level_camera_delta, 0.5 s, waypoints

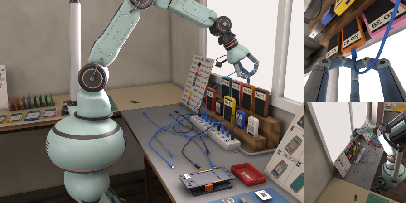R 413 256 1176, 52 85 -9, 68 -35 64, 0, tips 0 -10 131, 4 4 132, -9 4 131. Base. Camera 515, -1 29 96, 100 4 0

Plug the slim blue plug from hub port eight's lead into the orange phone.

R501506500500500501499t500502500i495495497m504499498
